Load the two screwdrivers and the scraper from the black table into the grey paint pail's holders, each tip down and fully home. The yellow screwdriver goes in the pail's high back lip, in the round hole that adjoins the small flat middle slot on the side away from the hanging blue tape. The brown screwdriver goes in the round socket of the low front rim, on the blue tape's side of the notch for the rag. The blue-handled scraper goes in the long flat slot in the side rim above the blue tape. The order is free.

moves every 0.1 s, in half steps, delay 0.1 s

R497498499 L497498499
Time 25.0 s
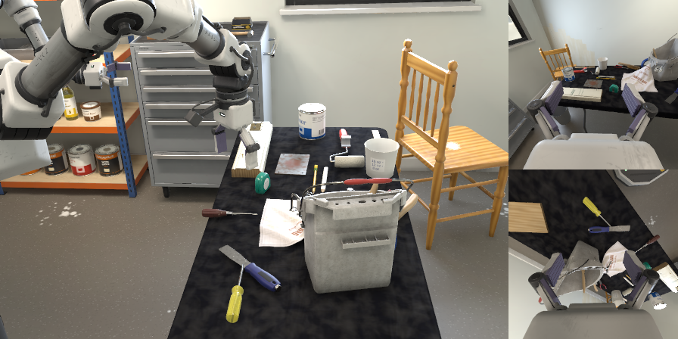C528 R485628498500600500437500578096e450533439 L395626651599507511510516402096e305554663

R497492499 L497492499
R499480498e500480504 L497478499e504480500
R498462497e502464503 L496462498e507462500
R498450497e502450506 L496450498e506450498
R496446498e500448507 L496448498e502450499
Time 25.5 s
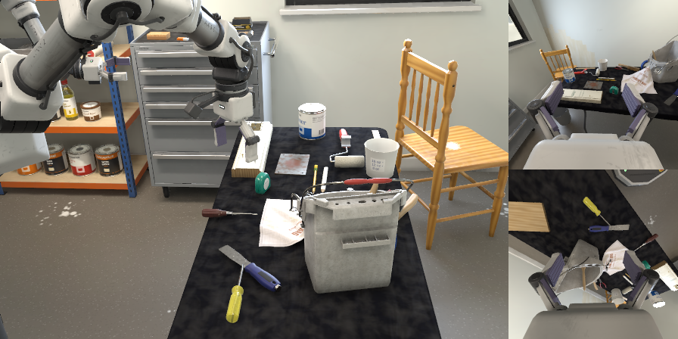C528 R485624498500600500437500578096e449529439 L395622652599507511510516402096e304550662

R497450499e500450507 L497450499e503450498
R497462499e505456508 L497460499e514458500
R497478499e507470507 L498478501e520472502
R499492498
hold
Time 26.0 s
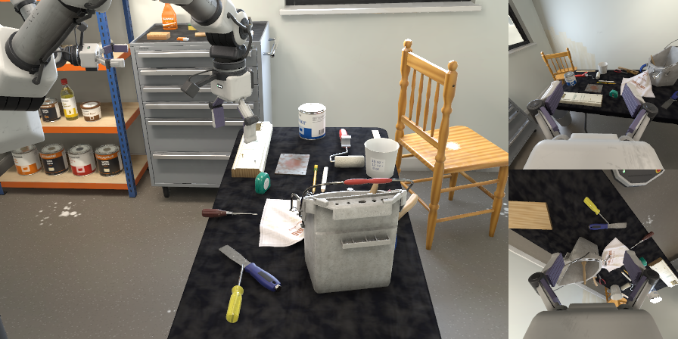C528 R485613498500600500437500578096e450518440 L395611651599507511510516402096e305539663

hold
L496496498
hold
R497508499502498499462
R500538500506490498500
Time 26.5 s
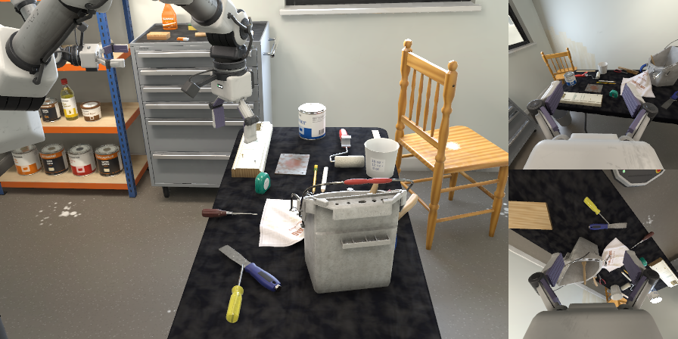C528 R485613498500600500437500578096e450518439 L395611651599507511510516402096e305539663

R503568501510482501500
R504588502514476500500
R503598501516474499500
R500602500515472498500
R499600498517474496500
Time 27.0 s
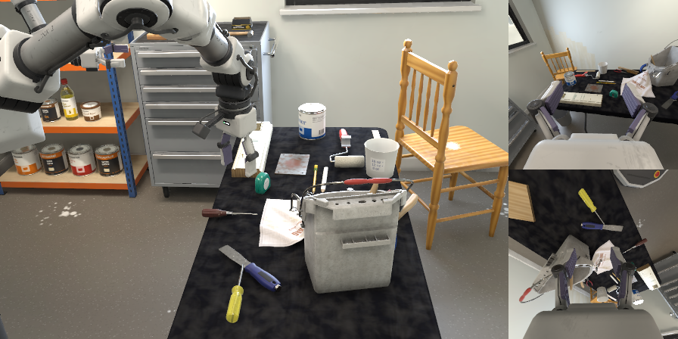C528 R486634498499599511424492565058e457530436 L395611651599507511510516402096e305539663

R498600497518474495500
R495600496517474494500
R493600493517472494500
R490598492517474494500
R488598489518474491500
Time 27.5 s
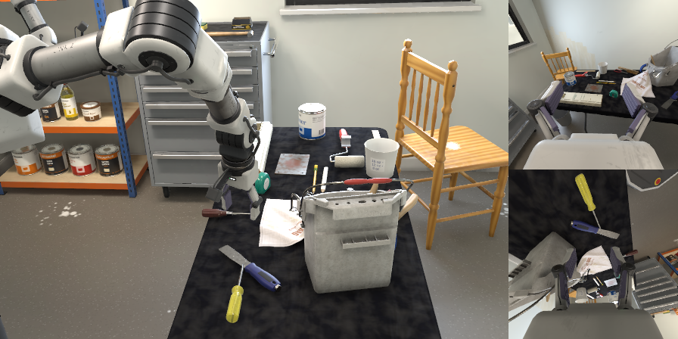C528 R486658498498597524412487545058e465546437 L395611651599507511510516402096e305539663

R484598486519474488500
R483598485517476487500
R481592486516478485500
R480582487514480484500
R483568487512484485500
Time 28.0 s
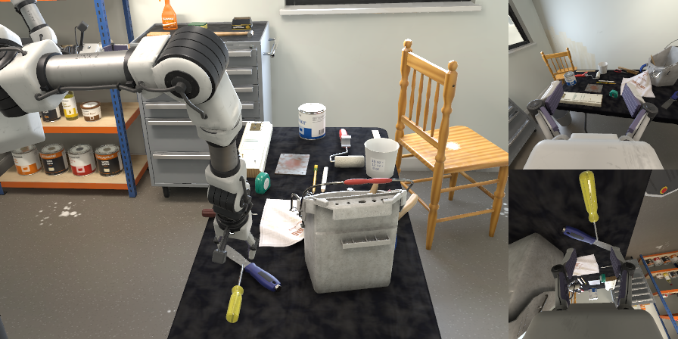C528 R482684495501592538403491523058e473561446 L395611651599507511510516402096e305539663

R485552488509488487500
R487536491505492490500
R492520495503494493500
R495508496
hold
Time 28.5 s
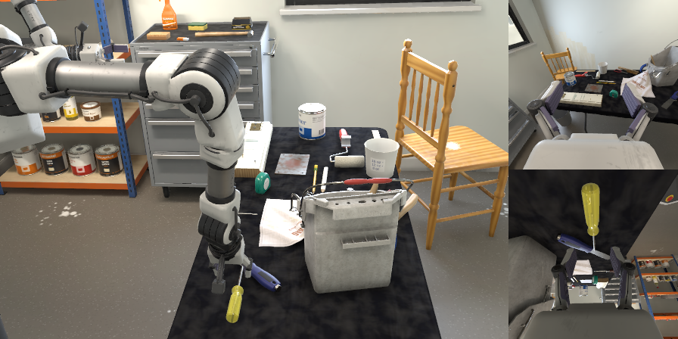C528 R479697492505589545401500512058e477571454 L395611651599507511510516402096e305539663

R497498499
hold
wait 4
R494496499
hold
hold
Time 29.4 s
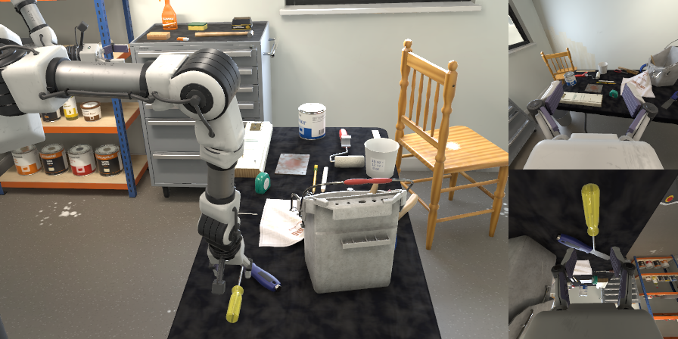C528 R479697492505589545401500511058e477572454 L395611651599507511510516402096e305539663

hold
R498536501
R499572503499500498500
R499584503
R499574503
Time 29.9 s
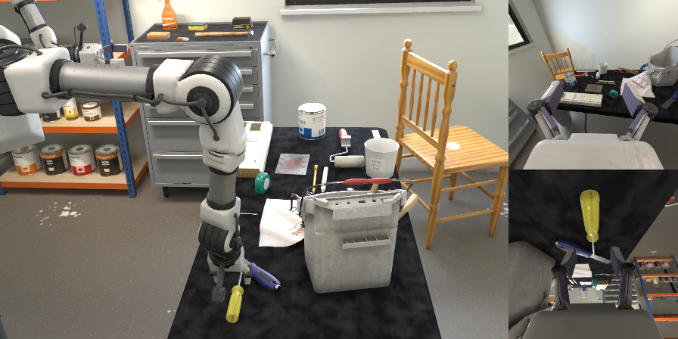C528 R478702492505589545401500512058e479578463 L394611651599507511510516402096e305539663

R497556499502500499500
R496540498
R498524497
R499516498
R500508500
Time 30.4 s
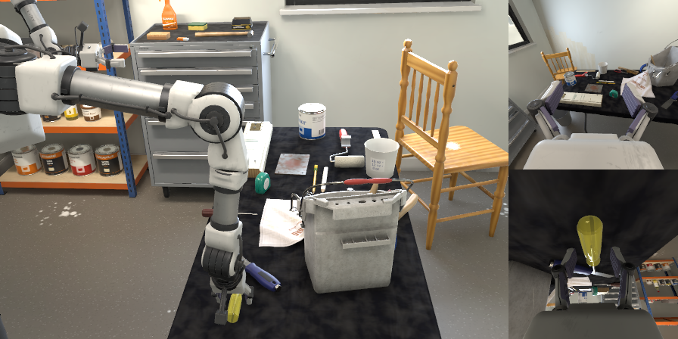C528 R478719493505589546401500511058e478592474 L395611651599507511510516402096e305540663

hold
hold
R497498499500500500460
R497498499500500500460
R497498499500500500460
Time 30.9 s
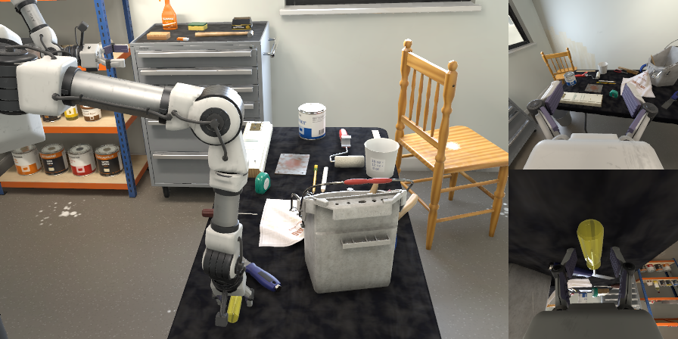C528 R479720493505589545401500511054e478593475 L395611651599507511510516402096e305539663

R499498498499500498466
hold
R499498498500500500500
hold
R497498499
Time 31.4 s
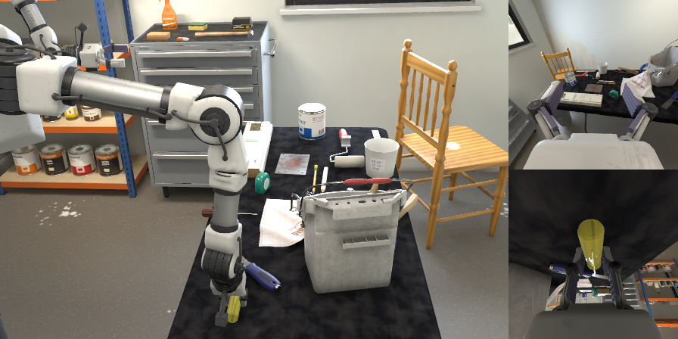C528 R479720493506589545401501511028e478593475 L395611651599507511510516402096e305539663

hold
hold
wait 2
R497480499
R499458498
R504432500493496500500
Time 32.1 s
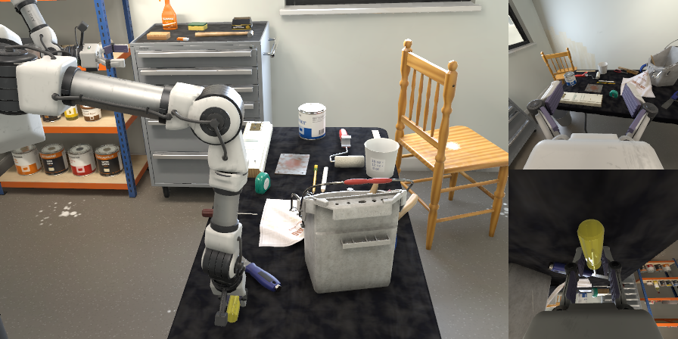C528 R478720493505589545401500511028e478592475 L395611651599507511510516402096e305539663

R513414501483492504500
R523402502476490503500
R532396501472490504500
R534392502472490504500
R534392502471490502500
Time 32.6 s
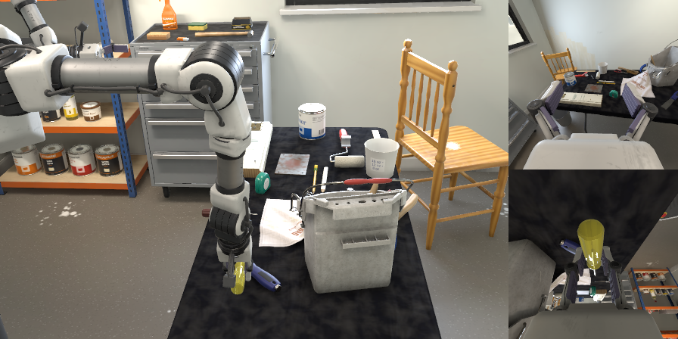C528 R484697493502595531400500505028e478568462 L395611651599507511510516402096e305540663

R533392500469490500500
R535392499470490498500
R538394500469490496500
R542394502471492495500
R544396505471492495500
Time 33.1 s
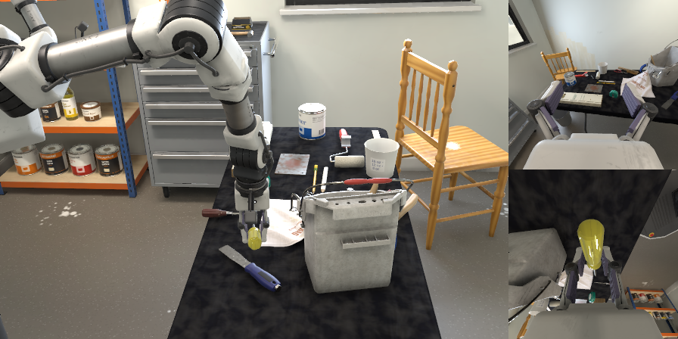C528 R494670493500600506400501496028e473546458 L395611651599507511510516402096e305539663

R546396506470492493500
R550398508470492490500
R555400512470492490500
R557402516471492492500
R560406516471492492500
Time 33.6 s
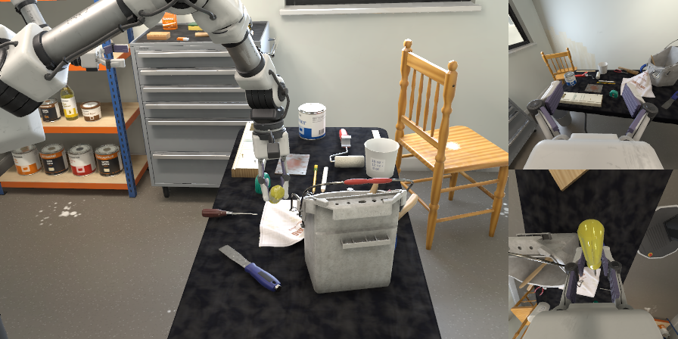C528 R505647494506598484401504489028e468529470 L395611651599507511510516402096e305539663

R562410515469492492500
R561418511466492491500
R559430507463494490500
R557442504461494491500
R553454502461494491500
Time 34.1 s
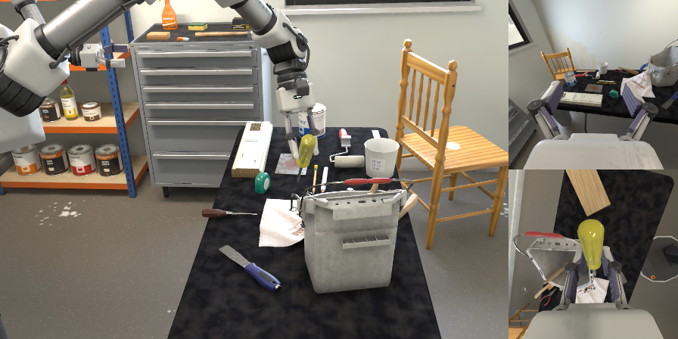C528 R523623498515588455402506481028e464524488 L395611652599507511510516402096e305539663

R552460500461494491500
R549468499461496491500
R548472498461496491500
R541480498464496492500
R535484495465496494500
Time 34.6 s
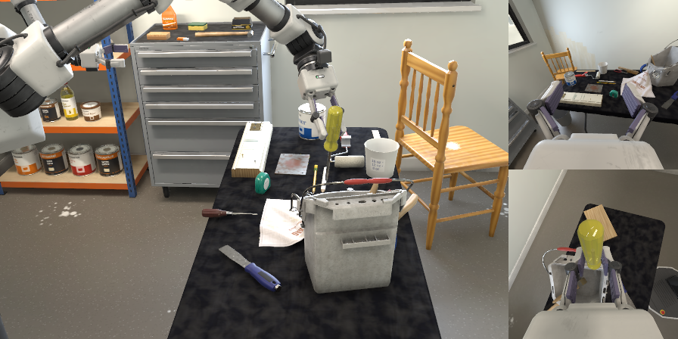C528 R535613499521570431403504475028e466533505 L395611652599507511510516402096e305540663

R527490495468496494500
R521498496472498494500
R514510496482498495500
R508518497491498496500
R501518497
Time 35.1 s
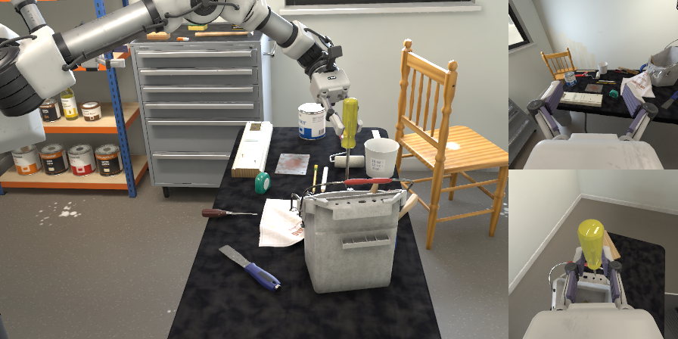C528 R543611499525547416404502472028e469546512 L395611652599507511510516402096e305540663

R496512498
R496506498
hold
R498500497
hold
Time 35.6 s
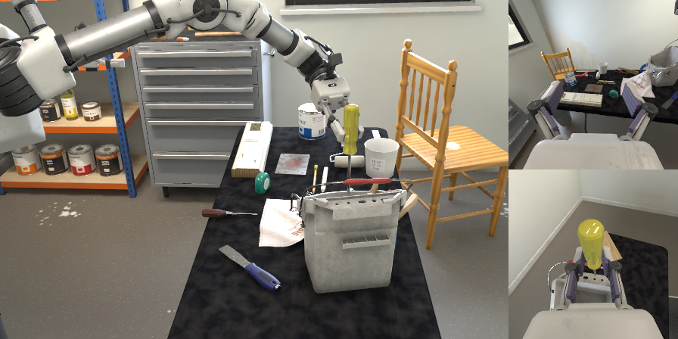C528 R544615499526545415404502471028e469549513 L395611652599507511510516402096e305540663

hold
hold
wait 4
R499510503
R501520509499500503500
R502524506
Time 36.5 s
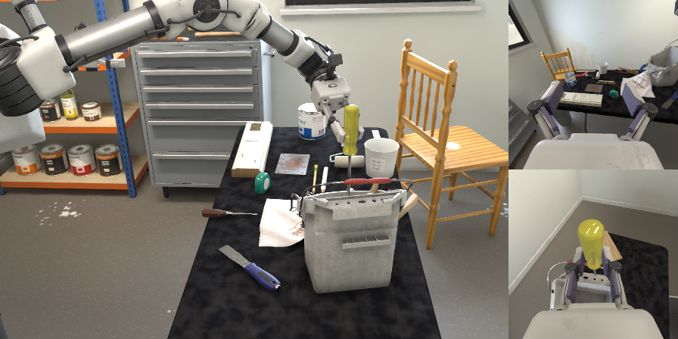C528 R544615499526545415404502472028e470550514 L395611652599507511510516402096e305540663

R500522500500498500500
R500516496
R497510495
R497506495
R498504497
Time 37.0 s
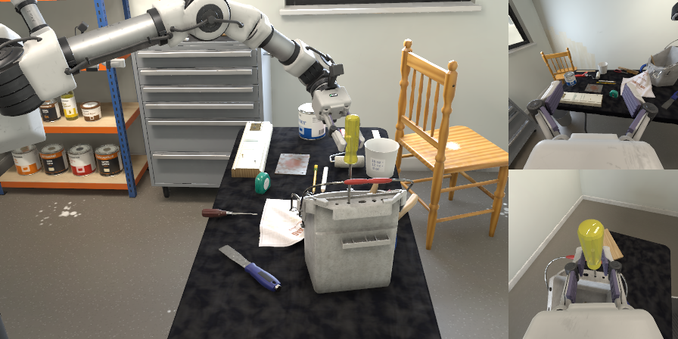C528 R545621500527545415404501471028e470555515 L395611652599507511510516402096e304540663

R498506497
R498508497
hold
L501498497
hold
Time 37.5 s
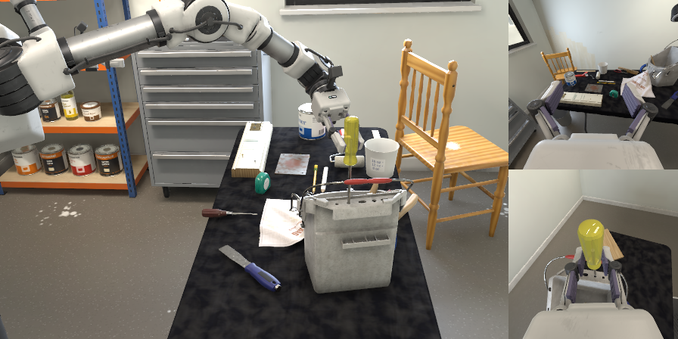C528 R545622500527544414404502471028e470556515 L394611652599507511510515402096e305540663

hold
hold
R500498496
R498490497
R499488498
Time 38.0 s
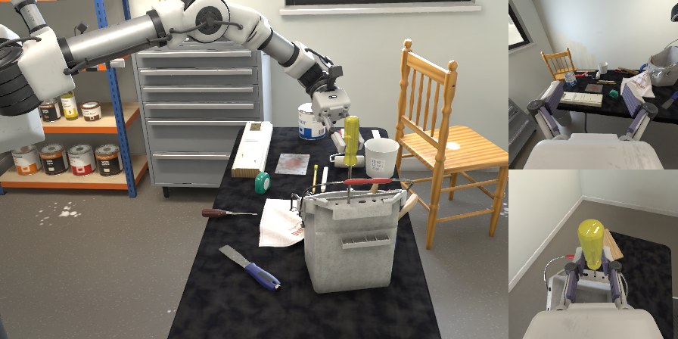C528 R545622500527544414404501471028e470556515 L394611652599507511510516402096e305539663

R497492499
R494498499
R496502498
R498504497
R498506497
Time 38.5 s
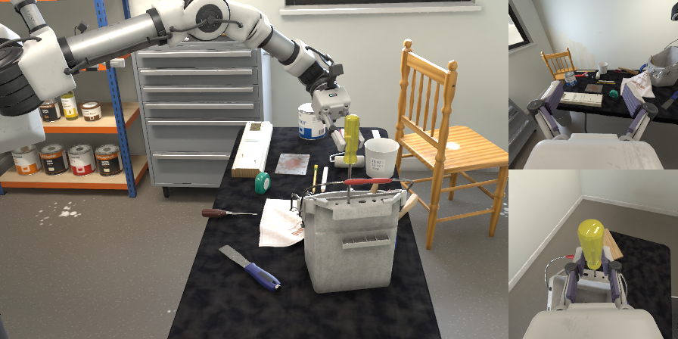C528 R545621500527545415404501471028e470555515 L395611652599507511510516402096e305540663

R498506497
R498506497
hold
hold
hold
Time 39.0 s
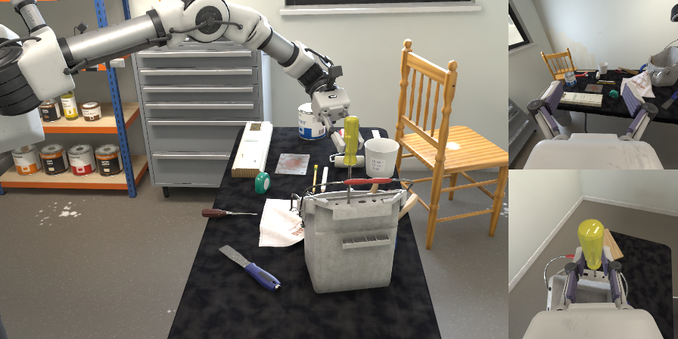C528 R545622500527544415404502471028e470556515 L394611652599507511510515402096e305539663

R500498496
R498490497
R499490498
hold
R496498498
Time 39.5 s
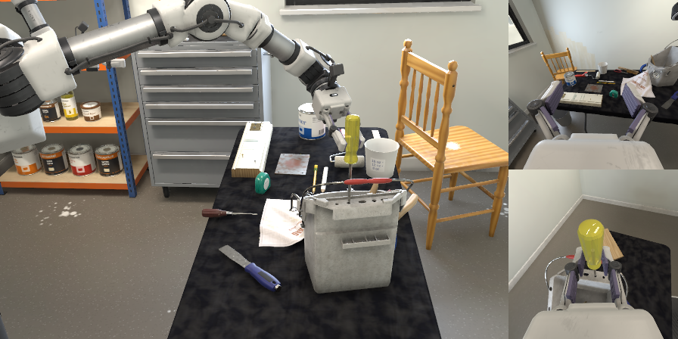C528 R545621500526545415404501471028e470554515 L395611652599507511510516402096e305539663

R498502497
R498504497
R500506496
R498506497
R498506497
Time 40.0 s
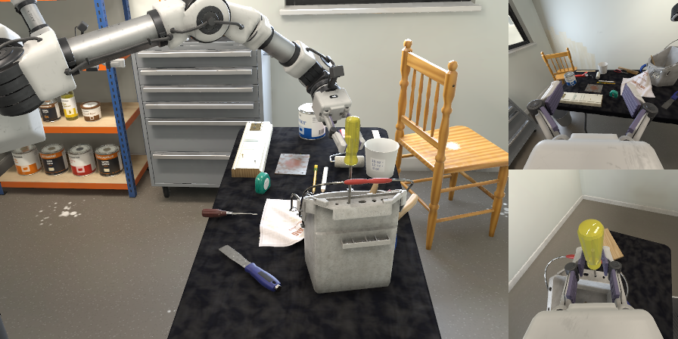C528 R545622500527545415404501471028e470555515 L395611652599507511510516402096e305539663

hold
hold
hold
R498498497
R498490497
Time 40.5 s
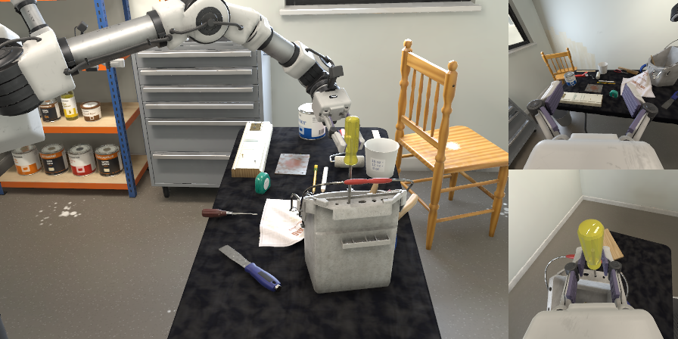C528 R545622500527544414404501471028e470556515 L394611652599507511510516402096e305539663

R497490499
hold
R494498499
R496500498
R498504497
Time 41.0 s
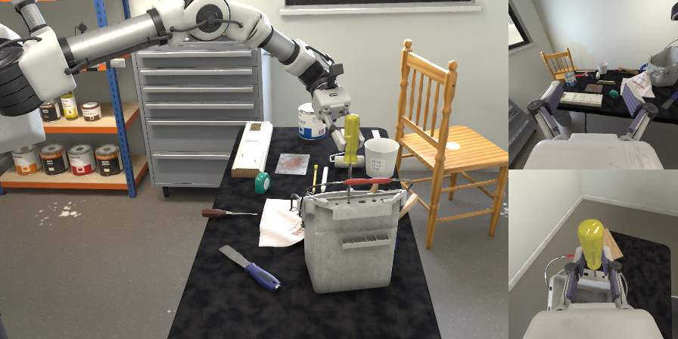C528 R545621500526545415404501471028e470555515 L395611652599507511510516402096e305540663

R498506497
R498506497
R498506497
hold
hold
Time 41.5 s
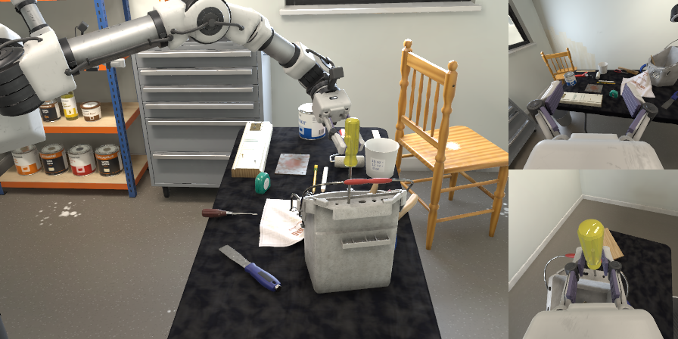C528 R545623500526545415404501471028e470556515 L395611652599507511510516402096e305539663

hold
R496510498
R496522498
R498538497
R498548497
R498556497
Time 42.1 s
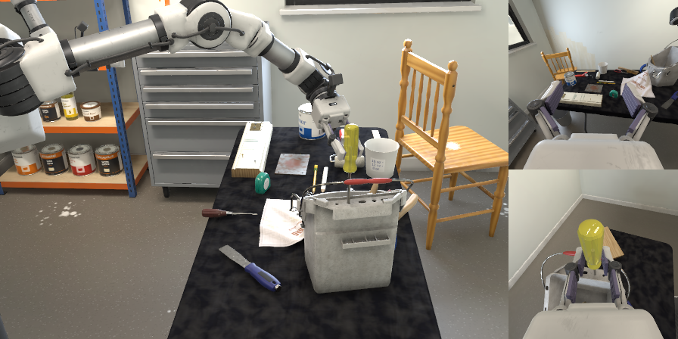C528 R545627500526545415404501471028e471560516 L395611652599507511510516402096e305539663

R498556497
R496556498
R496552498
R498542497
R498528497
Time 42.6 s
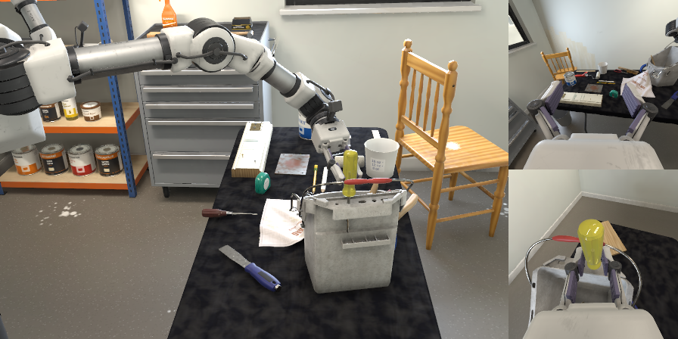C528 R545642500526545415404501471028e471573518 L395611652599507511510516402096e305539663

R498516497
R498508497
hold
hold
R498504497
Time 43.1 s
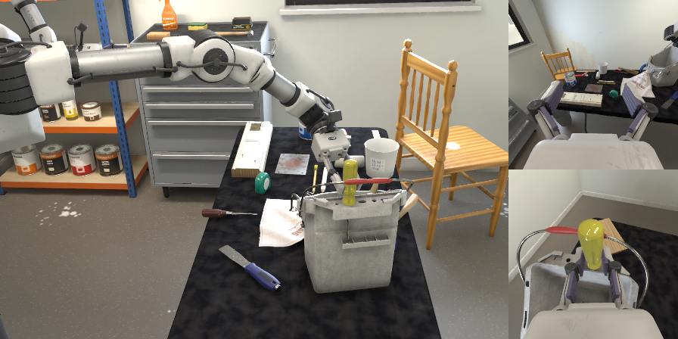C528 R545646500527545415404501471028e471577518 L394611652599507511510516402096e305539663

hold
hold
R498504497501500502517
hold
hold
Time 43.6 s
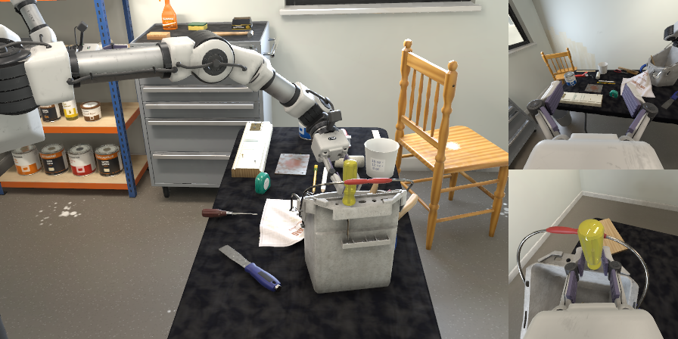C528 R545646500527545415404501471028e471578518 L394611652599507511510516402096e305539663

hold
R492490505
R487482520
R481476541502504499500
R474474559504506495500
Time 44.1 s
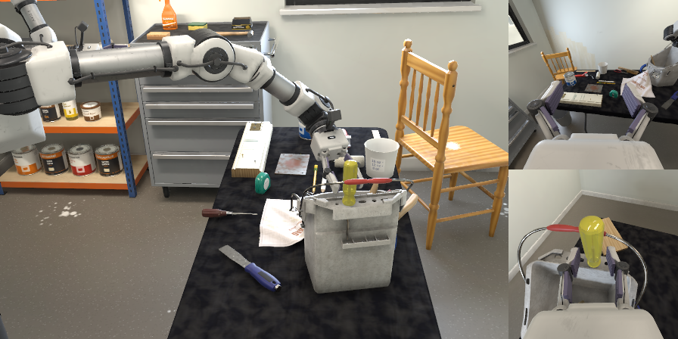C528 R544646502526545415404501471045e471577519 L395611651599507511510516402096e305539663

R467482564511512491513
R463496554517520487500
R461508546523526483500
R459518543524526482500
R457522544524528482500
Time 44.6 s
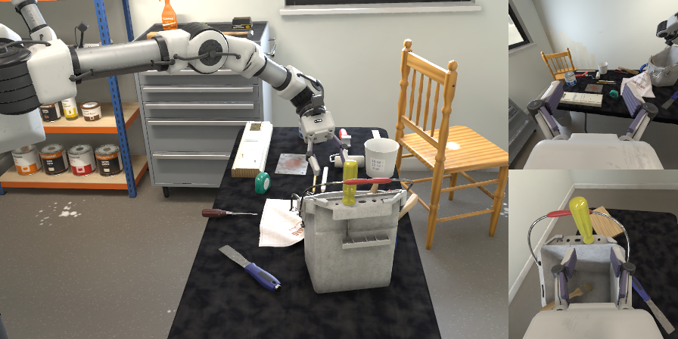C528 R538643516521551417402511482058e467575526 L395611652599507511510515402096e305539663

R455526545523528483500
R455530548523528483500
R453530546523528483500
R452532547523528483500
R451534550523528483500
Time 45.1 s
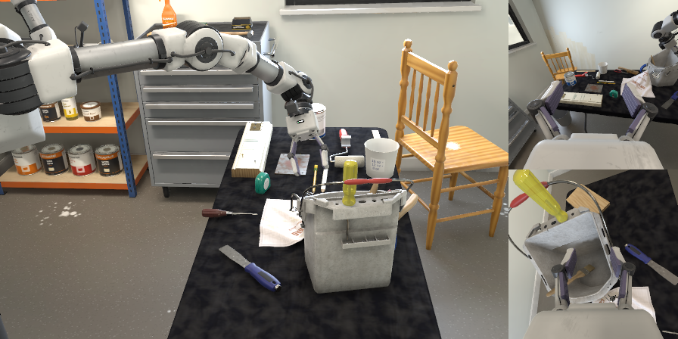C528 R526651530510566425405529513058e464575532 L395611652599507511510515402096e305539663

R451538550523528483500
R449540551523530483500
R449540551524530485500
R451542553524528485500
R451542553524528485500
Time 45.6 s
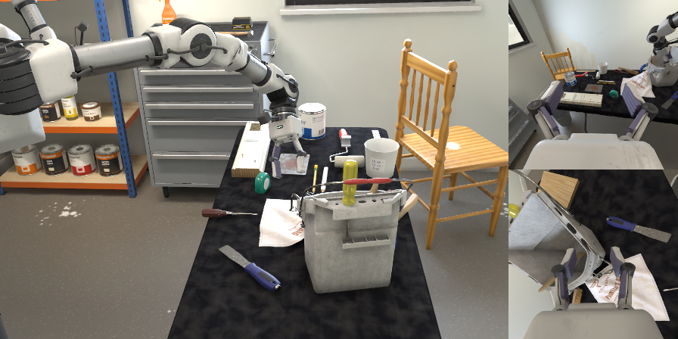C528 R513661544504578438418538542058e460574537 L395611652599507511510515402096e305539663

R451542553522530486500
R451542553521530484500
R452544554521528484500
R450544555524528485500
R450542555524530485500
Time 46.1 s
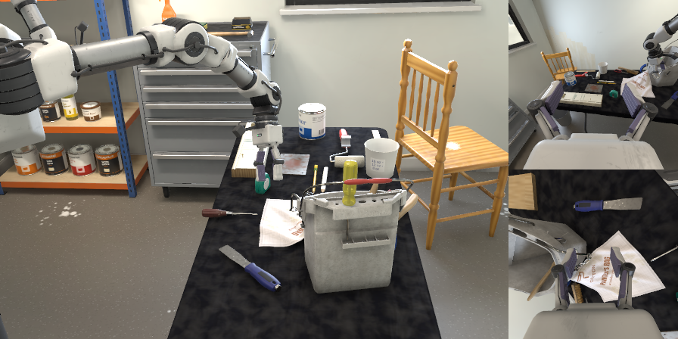C528 R501673559502588452438538568058e455575543 L395611652599507511510515402096e305539663

R452542554522530486500
R452544554522530486500
R450546555524528485500
R450544555523528483500
R450544555524530485500
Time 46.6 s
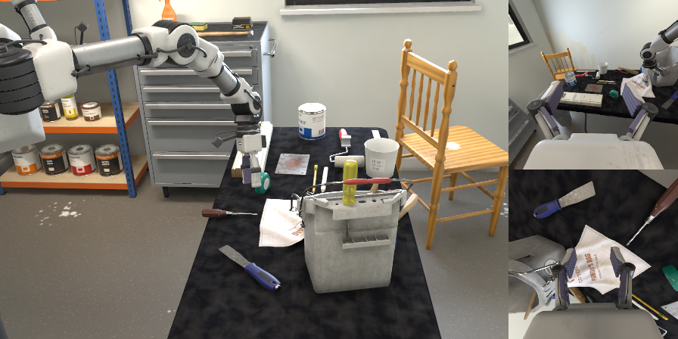C528 R489685575504595469464530588058e448578549 L395611652599507511510515402096e305539663

R450544555522530486500
R451544553522528486500
R450544555524528485500
R454540551523528488500
R460534545521524489500
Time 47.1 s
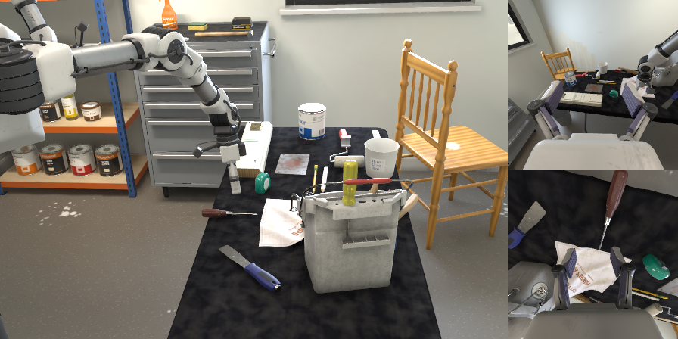C528 R476697590512598486492515599058e440583556 L395611652599507511510515402096e305539663

R469528536518518491500
R472522527516514495500
R482512516511510498500
R488506508506506498500
hold
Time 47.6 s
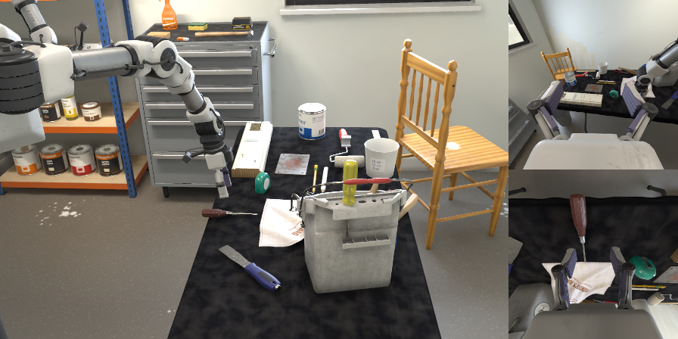C528 R468703600517599497508502600058e434588558 L394611652599507511510515402096e305539663

hold
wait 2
R501498497
R502498496
hold
hold
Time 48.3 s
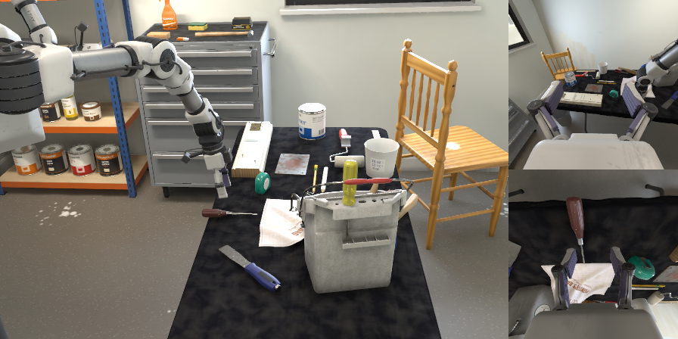C528 R468704601517599498510500599058e434588559 L394611652599507511510515402096e305539663

hold
R483522477
R470548460
R463558460
R468550475
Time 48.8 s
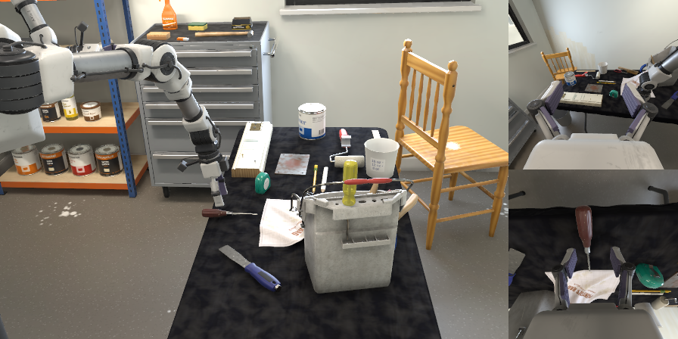C528 R464711596517599498510500599058e434590558 L394611652599507511510515402096e305539663

R473542487
R481530493
R489520498
R494514499
hold
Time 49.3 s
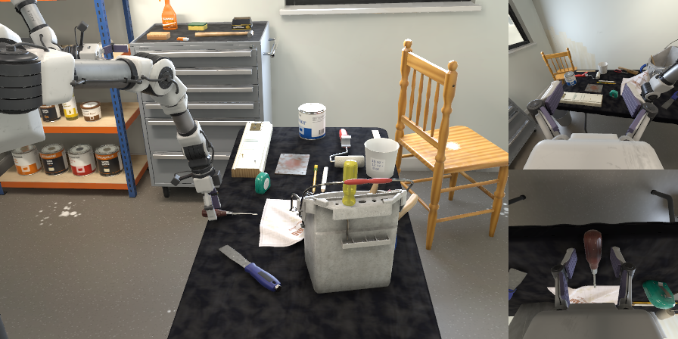C528 R459720594517599498510500599058e432598557 L394611652599507511510515402096e305539663

R500502496
hold
R500498496500500500460
R499496498500500500460
R499498498500500500460
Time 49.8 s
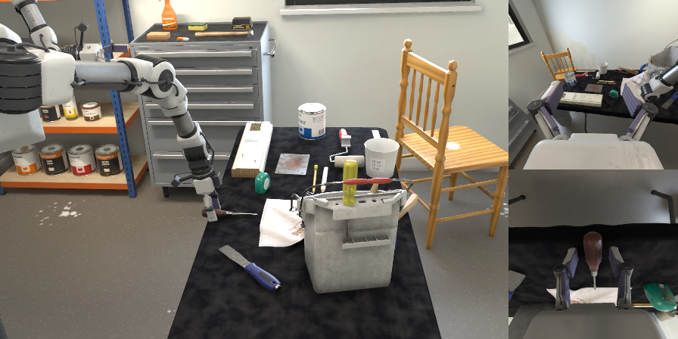C528 R459721594517599498510500599045e432600557 L395611652599507511510515402096e305539663

R498498497502500499466
R500498496
hold
hold
hold
R504480491
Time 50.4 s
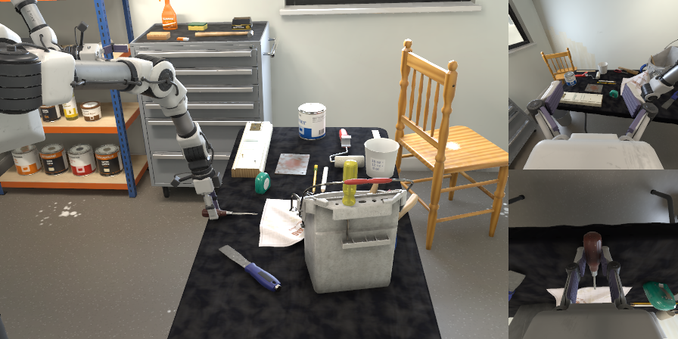C528 R459720594517598499510500599025e432599557 L395611652599507511510515402096e305539663

R509460485
R523446476493492500500
R535444469484480501500
R541446467479472501500
R543452468478468502500
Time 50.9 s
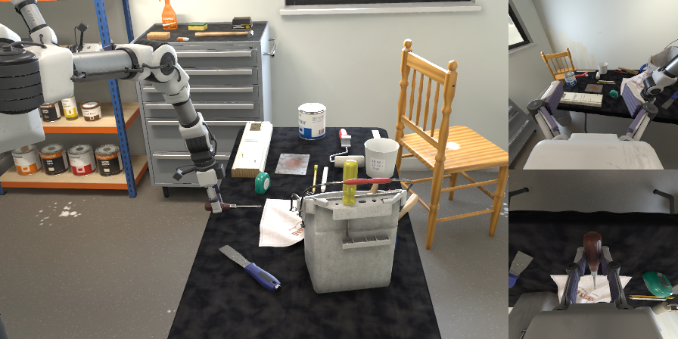C528 R463711590518598495503504600025e434589558 L394611652599507511510515402096e305539663

R545458469476468503500
R547460470476468503500
R547460473475468502500
R545458474475468502500
R543460475475468502500
